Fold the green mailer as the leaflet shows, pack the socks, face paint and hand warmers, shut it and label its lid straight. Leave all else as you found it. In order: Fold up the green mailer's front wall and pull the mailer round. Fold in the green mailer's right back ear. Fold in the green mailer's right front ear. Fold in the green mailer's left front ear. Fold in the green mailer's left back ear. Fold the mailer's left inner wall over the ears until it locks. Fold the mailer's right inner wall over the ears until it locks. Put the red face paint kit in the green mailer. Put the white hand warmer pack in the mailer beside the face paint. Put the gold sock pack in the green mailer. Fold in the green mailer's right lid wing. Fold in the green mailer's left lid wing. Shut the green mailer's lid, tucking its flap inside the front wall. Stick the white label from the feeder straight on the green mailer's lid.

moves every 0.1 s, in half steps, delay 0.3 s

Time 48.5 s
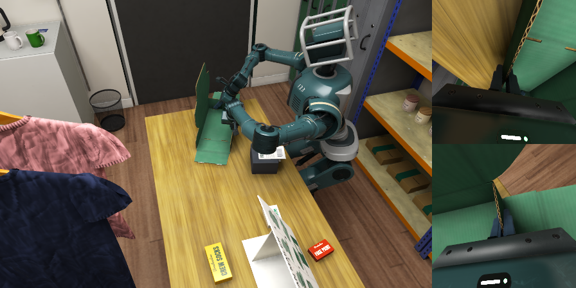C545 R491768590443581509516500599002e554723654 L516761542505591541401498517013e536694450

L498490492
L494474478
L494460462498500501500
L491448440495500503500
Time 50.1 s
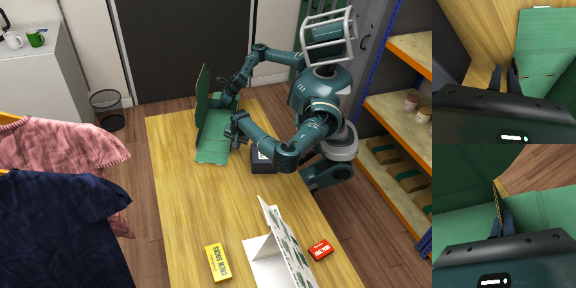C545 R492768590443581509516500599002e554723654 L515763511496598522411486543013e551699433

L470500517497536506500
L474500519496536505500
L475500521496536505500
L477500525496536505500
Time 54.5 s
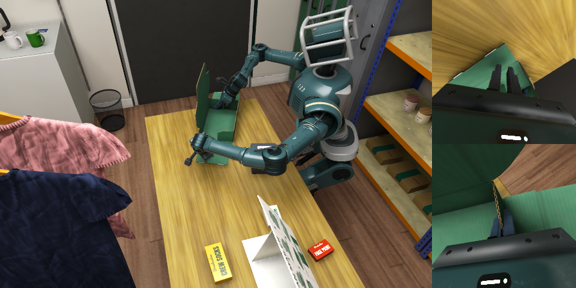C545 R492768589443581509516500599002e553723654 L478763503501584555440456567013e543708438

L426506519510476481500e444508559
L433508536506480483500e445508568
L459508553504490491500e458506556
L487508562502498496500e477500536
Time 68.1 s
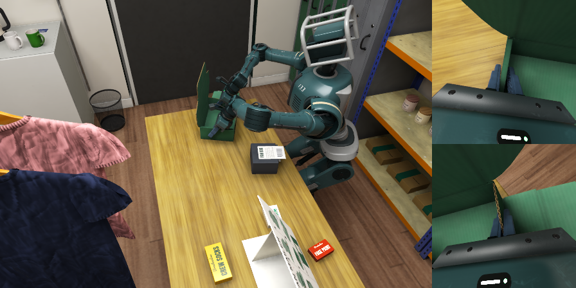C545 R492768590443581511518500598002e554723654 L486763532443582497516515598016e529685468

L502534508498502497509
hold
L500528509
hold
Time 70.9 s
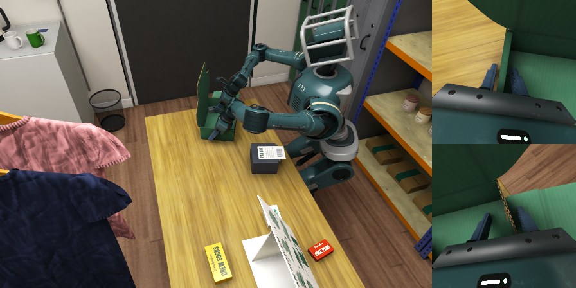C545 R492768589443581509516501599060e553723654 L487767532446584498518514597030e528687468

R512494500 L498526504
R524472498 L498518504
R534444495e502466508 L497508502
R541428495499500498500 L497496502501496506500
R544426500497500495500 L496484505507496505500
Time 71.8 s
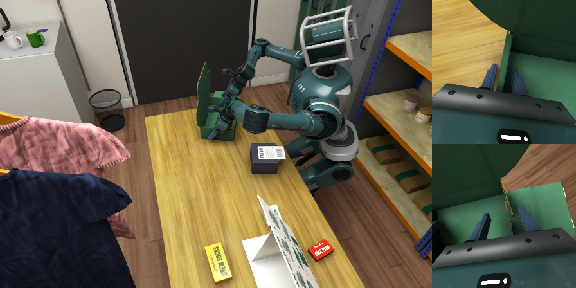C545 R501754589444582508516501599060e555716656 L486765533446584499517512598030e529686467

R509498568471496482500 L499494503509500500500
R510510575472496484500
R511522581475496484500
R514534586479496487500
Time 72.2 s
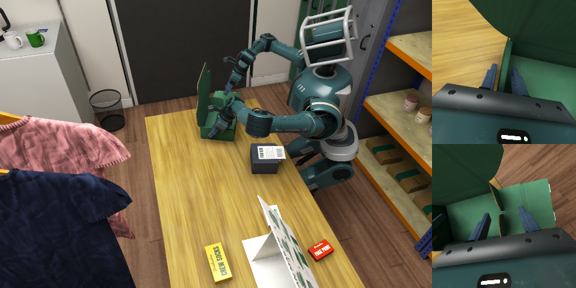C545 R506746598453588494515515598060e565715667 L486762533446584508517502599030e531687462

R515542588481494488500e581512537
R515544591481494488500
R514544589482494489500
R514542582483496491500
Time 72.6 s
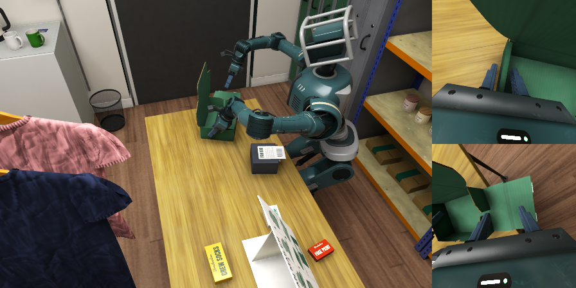C545 R508750615464590476514531594060e582719678 L486762534446584509517500599030e531687461

R513534568486496492500
R509524548490498494500
R505514529494498497500
hold
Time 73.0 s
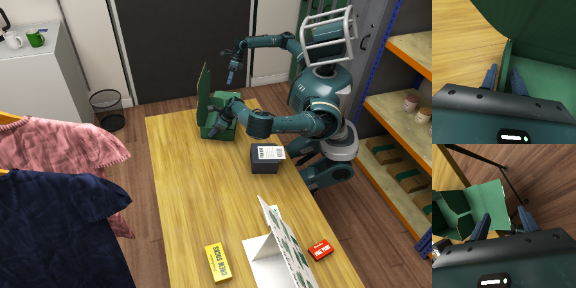C545 R511759634472588462514543589060e596721682 L486762534446584509517500599030e531687461

R499502503
R499502498502500499500
hold
R500500500
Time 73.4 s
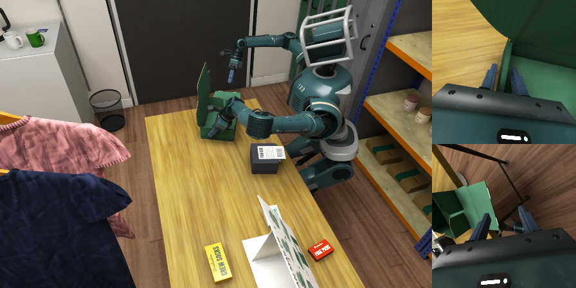C545 R513762641475587457514547587060e599722683 L486762534446584509517500599030e531687461

hold
L502502499
hold
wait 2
L500500500500500500477
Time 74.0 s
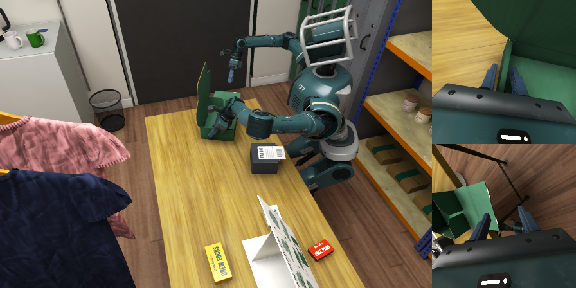C545 R512762641476587457514547587060e599722683 L486762533446584509517500599030e531687461

hold
hold
hold
hold
hold
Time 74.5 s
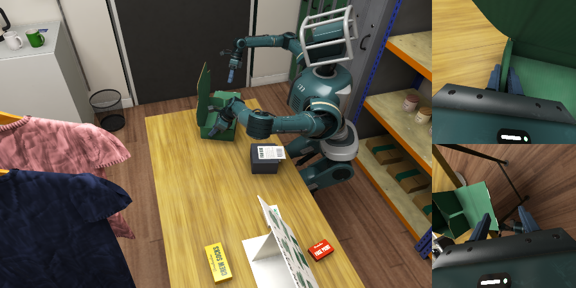C545 R512762641476587457514547587060e599722683 L486762533446584509517500599012e531687461

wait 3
L501500497504500500500
L501500497506500499500
L500500496511500499500
L498500497512500498500
L498500497512500498500
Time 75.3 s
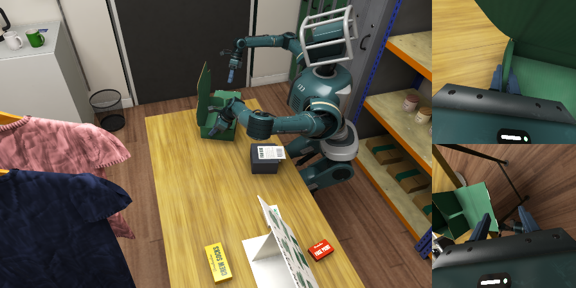C545 R512762641476587457514547587060e599722683 L487762533447584511517498599009e532687460

L498500497512500498500
R501500497 L500500496512500498500
R502502492 L500500496511500499500
R505504485 L501500497509500500500
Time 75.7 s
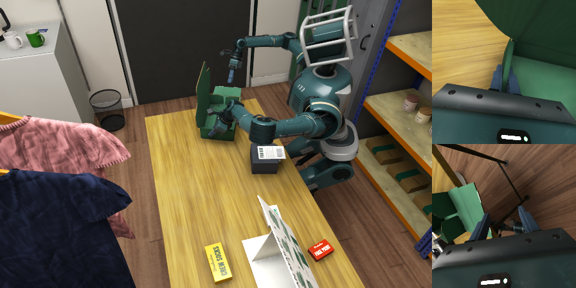C545 R512762641476587457514547587060e599722683 L486762532448584518517490598009e533689456

R504504475 L500500500506500499500
R502504462500498500500
R499504457 L498500501498498501500
R496504461 L499500503494498501500
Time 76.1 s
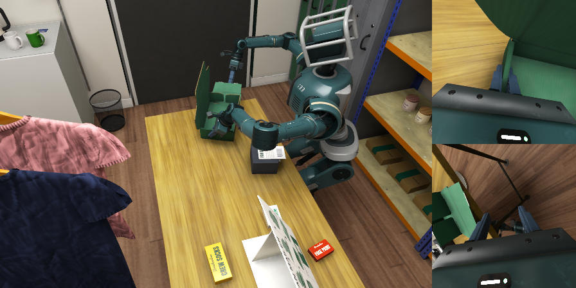C545 R513763639476587457514547587060e599722683 L486762532449583524517483597009e535692452

R496500468 L500500504489500501500
R496496468498500501500 L503500510488502502500e488480532
R495488466496498500500 L505500513488502502500e488480535
R493476467494498501500 L505500513489502501500
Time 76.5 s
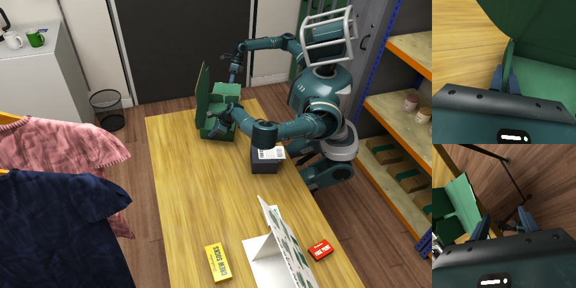C545 R513763631476587458514546588060e596723682 L486762531448583520516487598009e535691452

R492462461489500501500 L503500510494502501500
R491452448483500503500e478490494 L502500508496502500500
R488452431479500503500
R486458414477500504500
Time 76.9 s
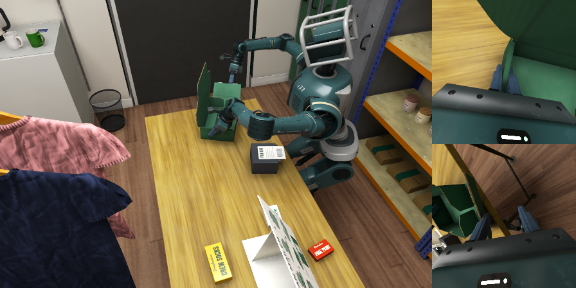C545 R512759625475585454513550586060e594723682 L486762533446584510516498599009e532687459

R484472399477500504500
R483486397480500505500 L501500502500500500500
R481498402489502504500
R478506413501504506500 L499500503
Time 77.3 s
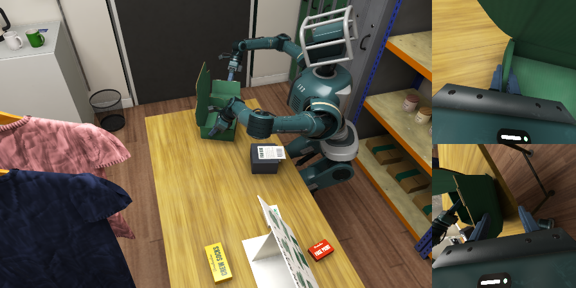C545 R509750609474577442512563577060e589723680 L486762533446584509516500599009e532687461

R479512434513506506500e446494471
R482516455523508508500e453484474
R482524476530510508500e458482475
R483528491533510509500e464484477
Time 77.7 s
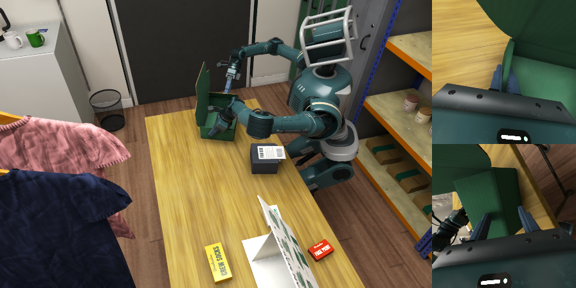C545 R506750590470573439511566574060e578726675 L486762533446584509516500599009e532687461

R486528499533508509500e465482474
R485526502535508510500e464484472
R486520503535508510500
R488516507535506510500
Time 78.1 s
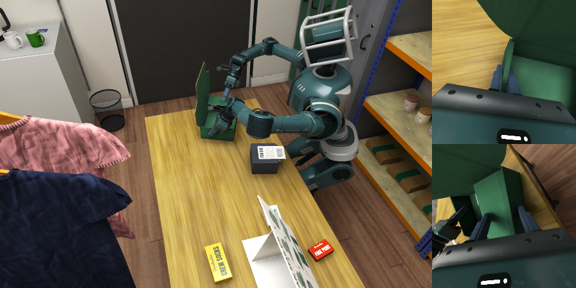C545 R502755585462582458513550586061e569722669 L486762533446584509516500599009e531687461

R490514510534504508500
R491514512536504507500
R492516514535502505500
R490516515537502504500
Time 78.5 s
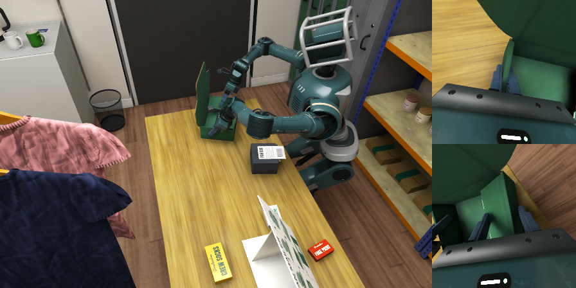C545 R500759586454587481514528595061e562719663 L486762533446584509516500599009e532687461

R491516517537502504500
R493514516534500504500
R495512512529500502500
R496510509520500503500
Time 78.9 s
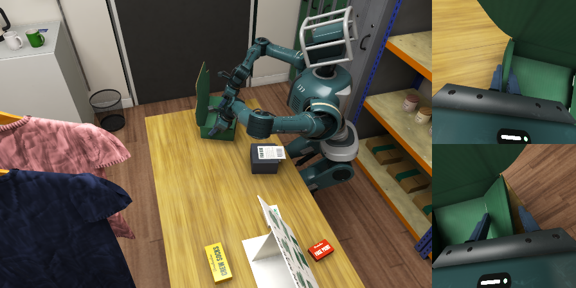C545 R498761589450586505514503599061e555716657 L486762533446584509516500599009e532687461

R498506505512500500500
hold
hold
R498502501500500500460
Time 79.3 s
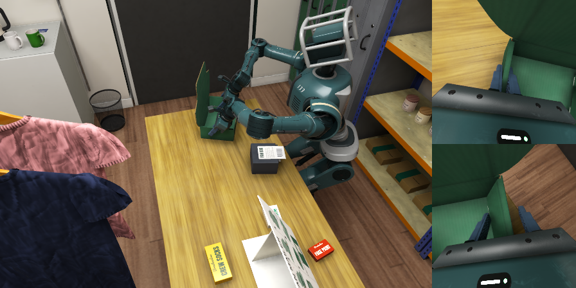C545 R497764591448583520515486598061e551714651 L486762533446584509516500599009e532687461

R500502500500500500460
R500500500500502500460
R500498500500502500462
hold
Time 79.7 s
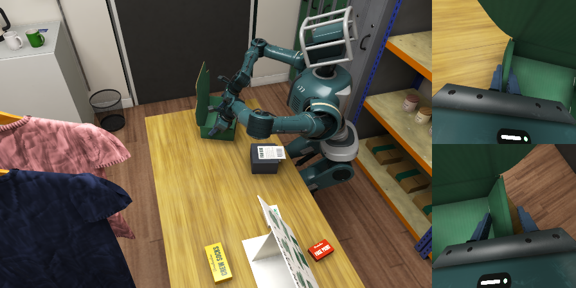C545 R497764591448583521514485598052e551714651 L486762533446584509516500599009e532687461

hold
hold
hold
hold
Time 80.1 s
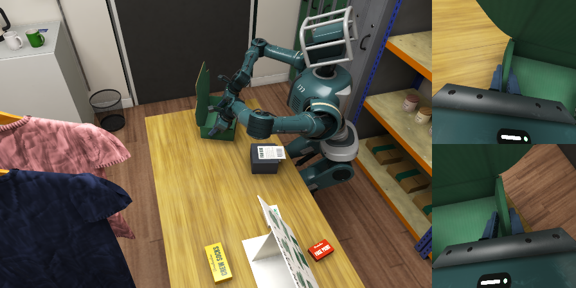C545 R497763591448583519515487598020e551714651 L486762533446584509516500599009e532687461

hold
R500504496
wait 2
R499504498
hold
R500504500
hold
R501504502
hold
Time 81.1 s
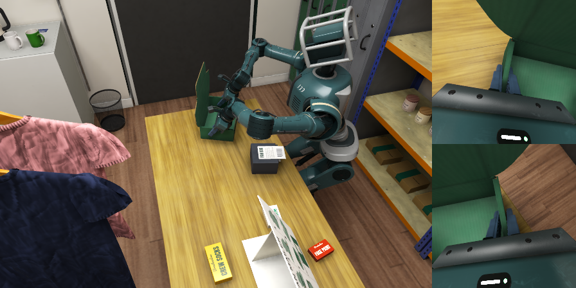C545 R497763591448583518515489598013e552715652 L486762533446584509516500599009e532687461

hold
R501506502511500499509
R501510502
R500512500506500499509e491496489
R499518498e492500491
R499526498504502500509e495504491
R500534500e493512492 L502500503
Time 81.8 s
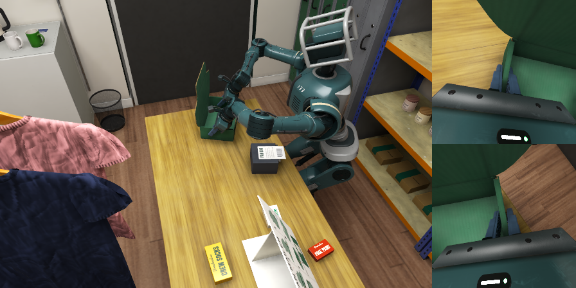C545 R497764592448583519514486598015e552715652 L486762533446584509516500599009e532687461

R500538500503500498509
R500540500
R499532498504500495509
R499532498
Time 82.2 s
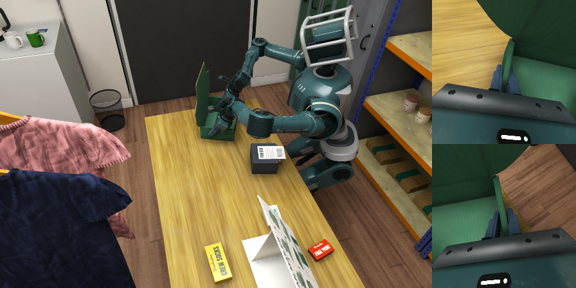C545 R497765592447582519515486598017e552714652 L486762533446584508516501599009e531687461

R499530498
hold
hold
hold
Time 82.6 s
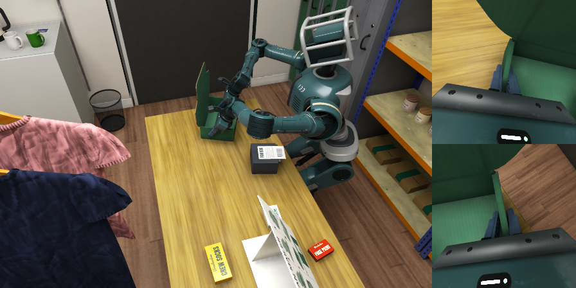C545 R497767592448583520514486598018e551715652 L486762533446584508516501599009e532687461

hold
R497526499504502502510
R497528499504502502504
hold
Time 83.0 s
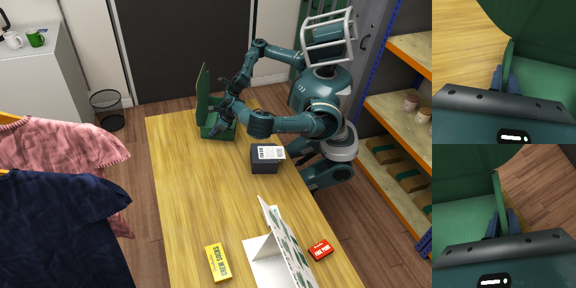C545 R497767592449583520514486598018e551715651 L486762533446584508516501599009e532687461

hold
hold
R496528498
hold
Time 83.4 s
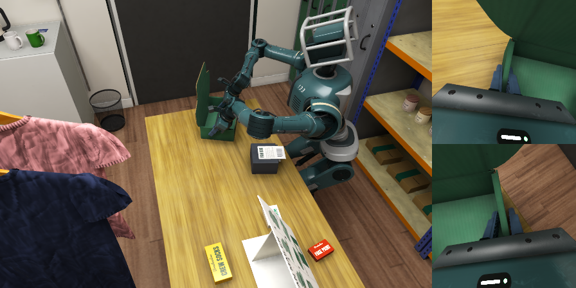C545 R497767592449584520514485598022e551715651 L487762533446584508516501599009e532687461

R496530498
hold
hold
R496530498502502503508 L500500504502502499521
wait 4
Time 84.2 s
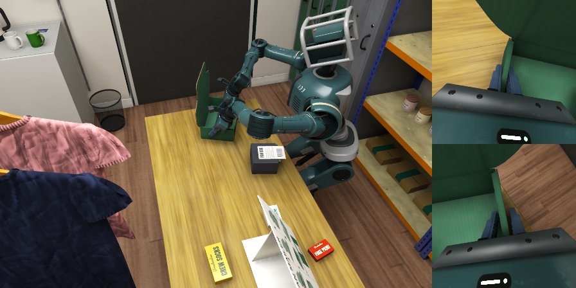C545 R497767592450584519514486598029e551716651 L487762533446584509516500599016e532687461

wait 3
R496522500
R496514498
R496500498501502506500 L497500499
R498486497495500507500 L500496500
R502468496489502509500 L506488499
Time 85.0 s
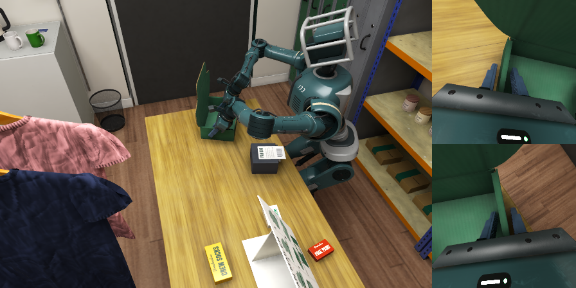C545 R497767592450585519514486598030e551716651 L487762533446584509517500599030e532687461

R512450493483502507500 L515476498
R523440492482500505500 L523462496
R530436492488500502500e516472521 L531446494
R533440493494500501500e509466508 L534444495
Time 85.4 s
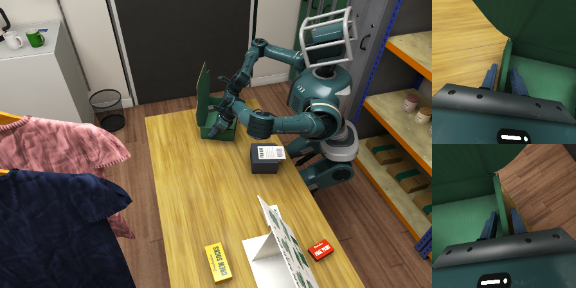C545 R497764591448584516515490598030e552715653 L487761533446584509517500599030e532687460

R527454494 L528456496
R517474497 L517474497
R506488499
hold
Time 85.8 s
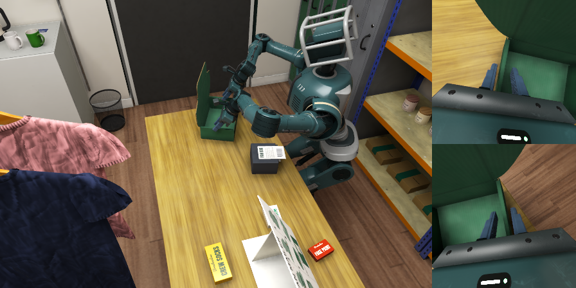C545 R503751590446584508515499599030e556709657 L493750532446584509517500599030e537681457

hold
hold
R500492500500496500500 L499496487500500496500
R500480500499490498500 L497494467498500492500
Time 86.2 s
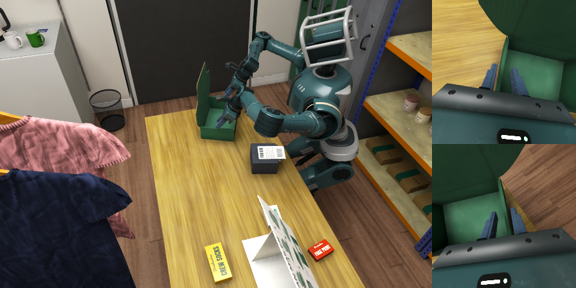C545 R506747589446584508515499599030e556708657 L495747532446584509517500599030e538680456

R501466497501480497500 L494494441497500486500
R501460497502476495500 L493498419495500480500e536518443
R501464497503480494500 L493506407495500475500e540522441
R501474497502486496500 L495510411496502477500
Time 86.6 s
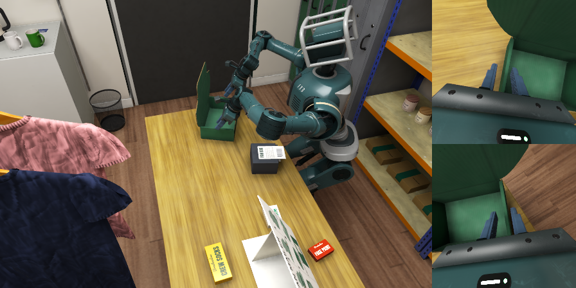C545 R506745589447584505510500600030e557707658 L495746527450586508517500599030e540681453

R499486498502492499500 L498512432496500481500
L499508454498500488500
L501504477
hold
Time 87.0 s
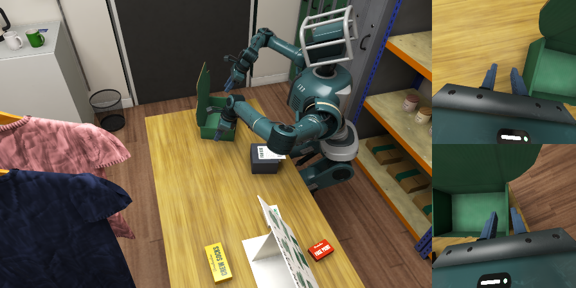C545 R506738588449586500496498600030e558704659 L494747509465593507518500598030e548686441

hold
hold
hold
B500500501
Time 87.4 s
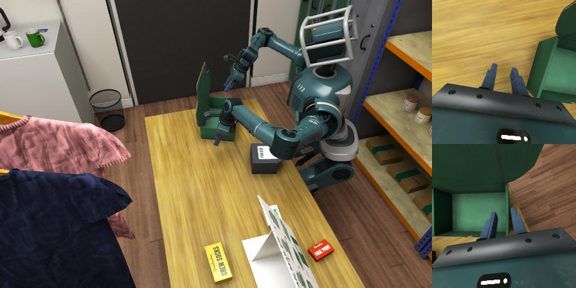C545 R506737589449586500496497600030e558703659 L494748505469595506518500598030e550688438

B497503509
B493509525
B488515542
B483520556
R502500499 B480522564
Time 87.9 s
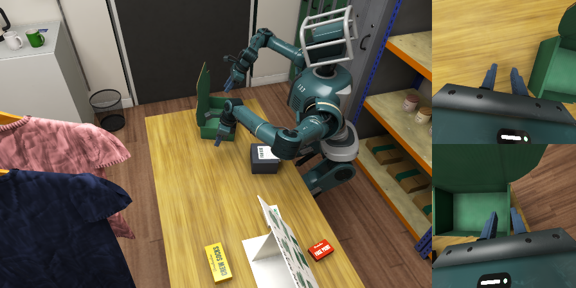C545 R505738586449586499494498600030e558703658 L495748502468595505516500599030e551688437

B479523567
B480522564
B483519557
B487515544
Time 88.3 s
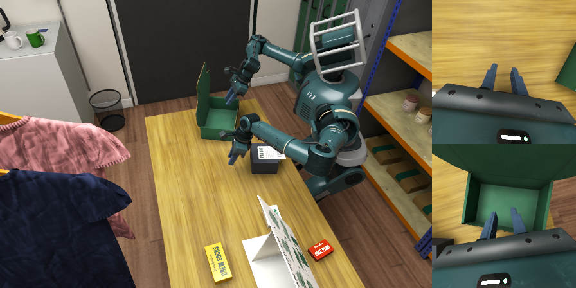C545 R507738557450586490477497597030e547703639 L511748472468595500499500600030e574688420

B492510529
B497504513
B498504512
B497510524
